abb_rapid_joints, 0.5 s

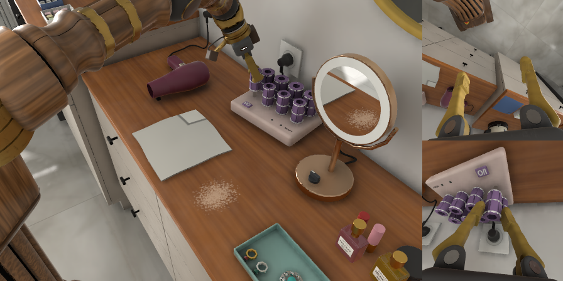R joints 102 27 27 47 116 55 -97, 634 -473 121, 14 -38 -92, 93 36 0, 31. L joints 119 45 71 118 108 83 -111, 398 181 275, 0 0 -100, 0 100 0, 100. Torso joints 433. Camera -177 -562 622, 71 19 -68, 23 -97 -4
T_ROB_R: MoveAbsJ [102.4,26.8,26.7,46.9,116.1,54.8,-97.4], vmax, fine, tool0;
T_ROB_R: g_MoveTo 31.2;
T_ROB_L: MoveAbsJ [119.1,44.8,71.1,118.0,108.2,82.6,-111.3], vmax, fine, tool0;
T_ROB_L: g_MoveTo 100.0;
Set_torso [432.6];

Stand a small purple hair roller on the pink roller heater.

T_ROB_R: MoveAbsJ [98.7,26.1,27.4,44.3,116.0,53.1,-97.3], vmax, fine, tool0;
T_ROB_R: g_MoveTo 0.0;
